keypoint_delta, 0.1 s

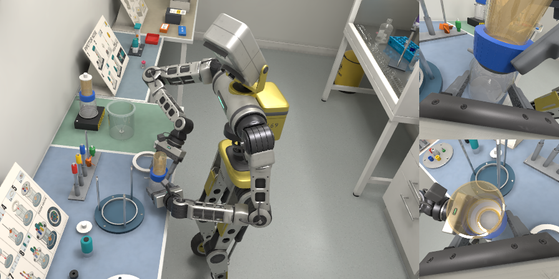R -62 1130 1152, -37 78 -50, -80 0 59, 70. L -63 1212 1147, -44 36 82, 88 0 47, 79. Base. Camera 2048, 8 63 77, 99 -12 0

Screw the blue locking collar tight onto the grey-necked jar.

R514501484445500518492500543 L500500501493501495507501503 B500500500
